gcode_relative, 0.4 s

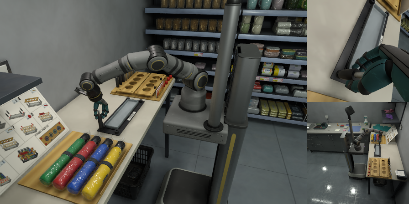R 491 236 939, 11 32 -94, -30 -89 -33, 21, tips 12 22 104, 18 57 105, 3 55 104. Base. Camera -43 964 1524, 28 -82 -51, -95 -31 -2

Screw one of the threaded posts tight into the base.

G91 G1 X0.0 Y0.0 Z0.0 A0.0 B0.0 C0.0 S28.2
M100 (thumb) -0.2 -2.2 0.0
M100 (index) -1.0 4.0 0.1
M100 (middle) 0.0 2.8 0.0
